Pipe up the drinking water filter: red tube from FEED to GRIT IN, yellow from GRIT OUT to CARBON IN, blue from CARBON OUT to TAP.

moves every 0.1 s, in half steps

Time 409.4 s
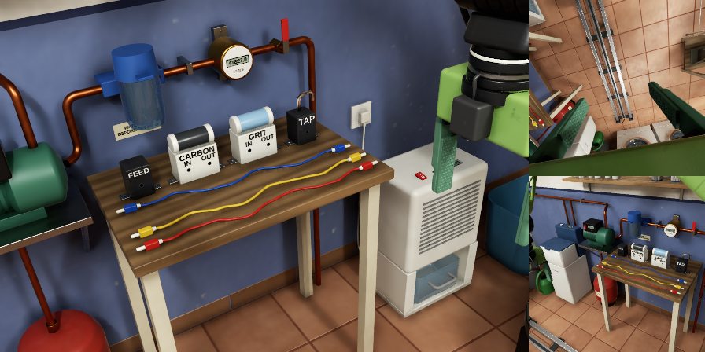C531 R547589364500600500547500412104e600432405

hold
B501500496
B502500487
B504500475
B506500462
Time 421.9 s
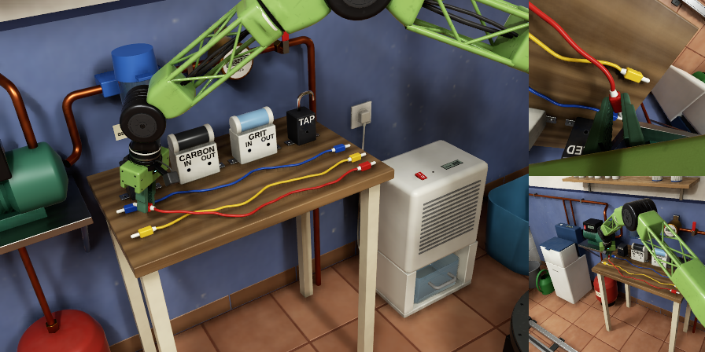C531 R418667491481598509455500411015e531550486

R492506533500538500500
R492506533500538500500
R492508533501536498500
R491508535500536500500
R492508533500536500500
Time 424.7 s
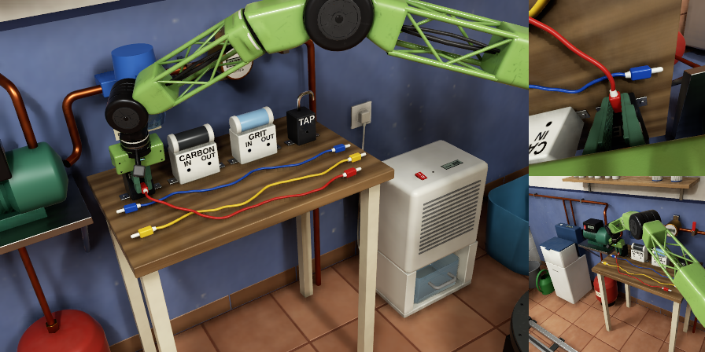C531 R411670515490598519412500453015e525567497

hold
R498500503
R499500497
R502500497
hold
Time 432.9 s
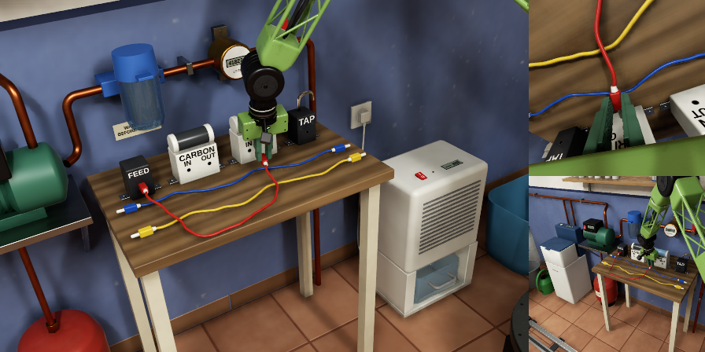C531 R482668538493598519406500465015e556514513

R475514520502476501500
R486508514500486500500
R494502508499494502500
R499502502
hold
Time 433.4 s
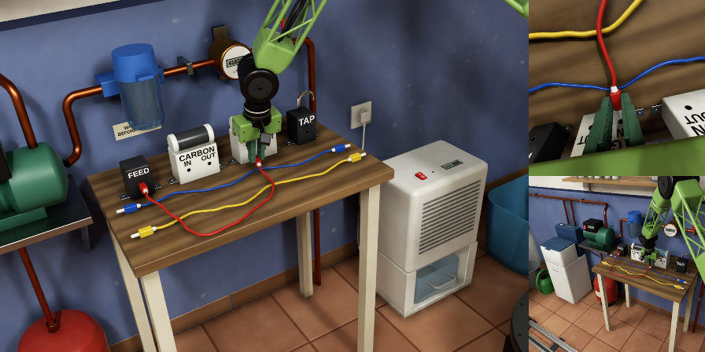C531 R479670542490598518412500453015e554517516

hold
R501498506498500499500
R501496513495500497500
R501496517
R498496518
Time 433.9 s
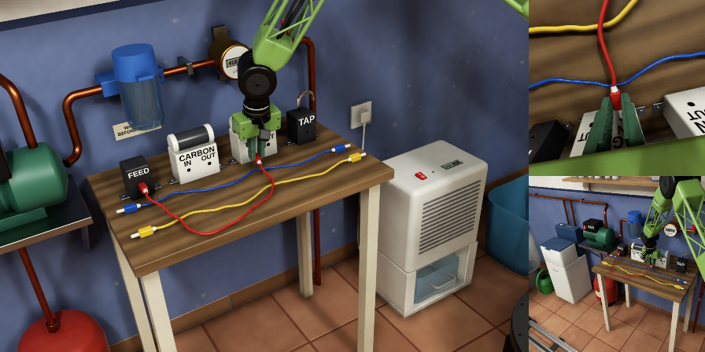C531 R479670544492598516412500453015e555517518

R493498517
R491500521
R487500523
R484496528
R485496526
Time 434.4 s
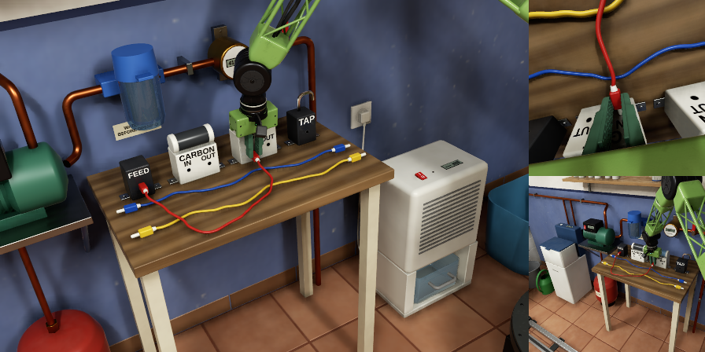C531 R477670547493599514412500453015e554519520

R484498528
R487502523
hold
hold
hold
R494504513503500502500
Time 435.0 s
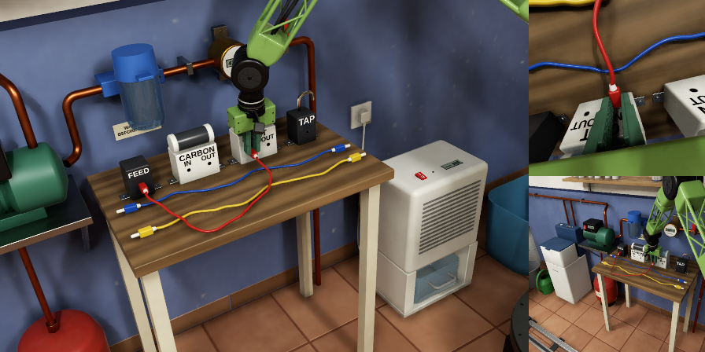C531 R476669549492599514412500453015e554519522

R495504511502500501500
R493504517
R491504521
R492504519
R495504516504500501500
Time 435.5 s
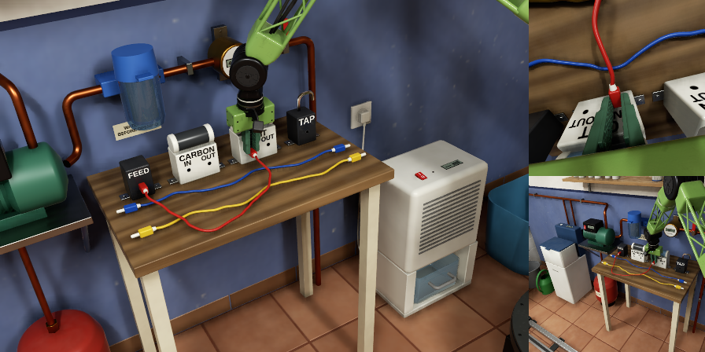C531 R476669550493599513412500453015e554520523

hold
hold
R498504506
R501504498
R503504499
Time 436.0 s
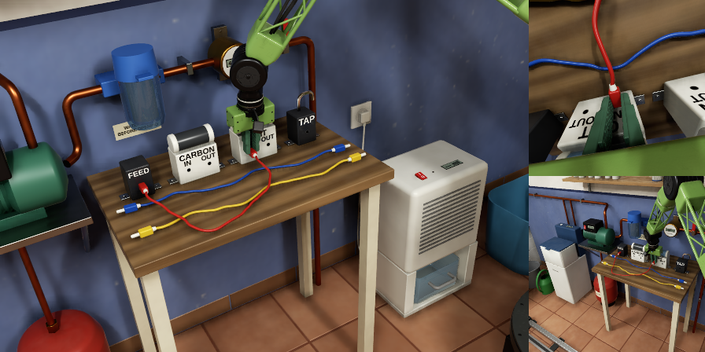C531 R476669550492599514412500453015e554519522

hold
hold
R504504501500502500516
R503504499
R502502501501500498500
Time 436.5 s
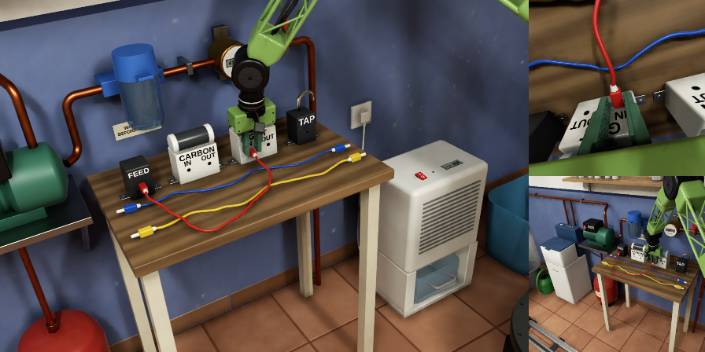C531 R476669550492599514412500453030e554519522

R500502500
R499494497
R500480493
R499464483500492500500
R492452468500480500500
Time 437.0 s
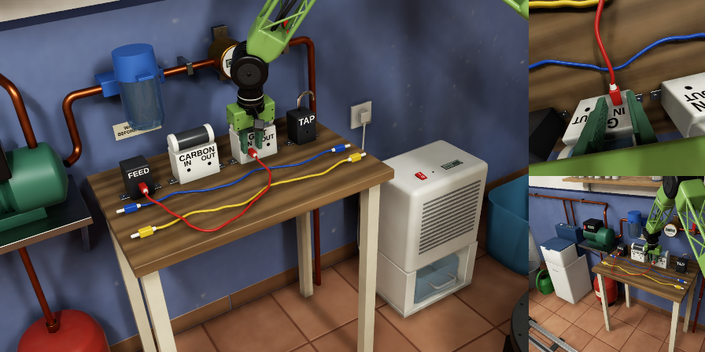C531 R476665548492599514413500451031e556517521

R481450456502470501500
R469460449502464501500
R461472443500462500500
R454482439500462500500
R453488438499464502500
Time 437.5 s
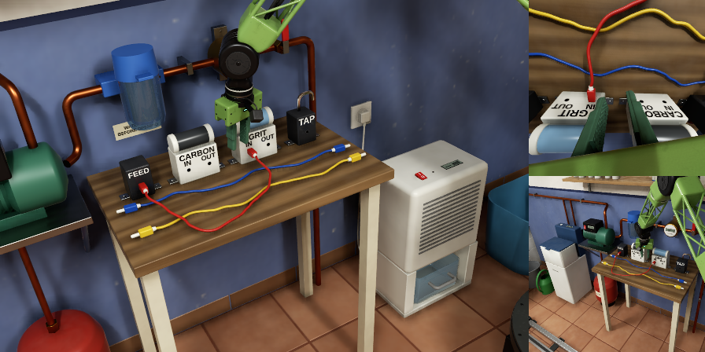C531 R467655534488598512433501426031e557513512

R450496438499464502500
R449498440501462503500
R449502440502462501500
R450504438500464500500
R449506440499464502500
